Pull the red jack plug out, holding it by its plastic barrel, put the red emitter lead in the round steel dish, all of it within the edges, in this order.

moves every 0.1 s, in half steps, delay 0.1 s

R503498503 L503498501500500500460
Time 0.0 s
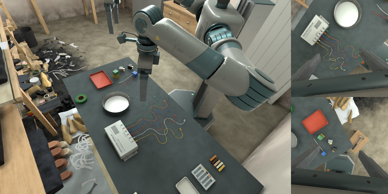C548 R461604474500600500508500600128e515551538 L507615362500600500507500600128e579573325

L501502497500490500460
L499510492500476500460e493516499
R503498501 L492528480500462500460e496530495
L485548463500456500460e497542493
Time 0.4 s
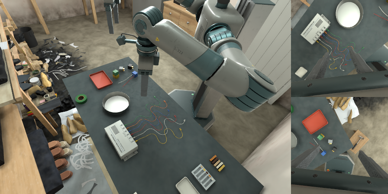C548 R461604474500600500508500600128e515551538 L507616361500600500500500600052e579574324

L478570446500454500461e503542492
L472586432498452501500e503546492
L469598424498452501500
L467602420498452501500
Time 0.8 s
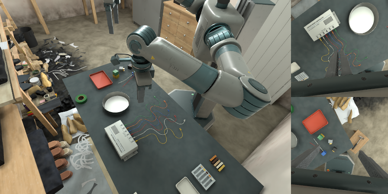C548 R461604474500600500508500600128e515551538 L502628352501600500474500597008e579581323

L468598422499452503500
L471590430499452503500
L479572444499460503500
L485550459498474501500
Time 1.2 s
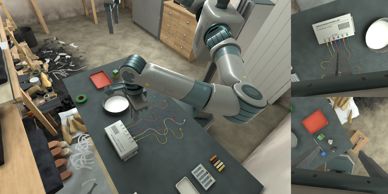C548 R461604474500600500508500600128e515551538 L497644340501600501449500586008e580586322

L490528476
L495512489
L499504498499498503500
hold
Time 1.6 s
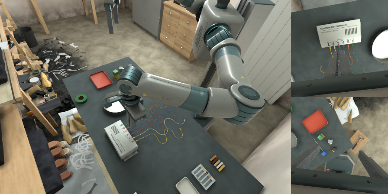C548 R461604474500600500508500600128e515551538 L495649335501600500442500582008e579587322

L503498501
hold
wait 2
L503494503
L504494505
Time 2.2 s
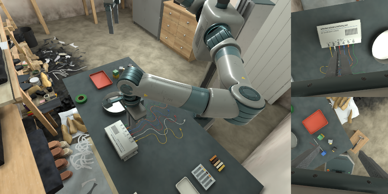C548 R461604474500600500508500600128e515551538 L495649335500600500442500582008e580588322

hold
hold
hold
L501508502
L501522502
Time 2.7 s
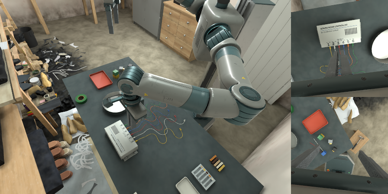C548 R461604474500600500508500600128e515551538 L495649336500600500442500582008e580588322

L500544500
L502562499
L502568499
L503566501
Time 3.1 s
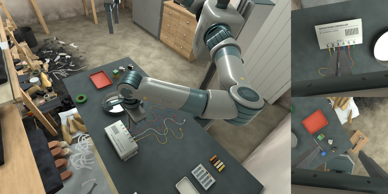C548 R461604474500600500508500600128e515551538 L495655336500600500442500582008e579589322

L503554501498500501500
L503544501
L503534501
L501524502
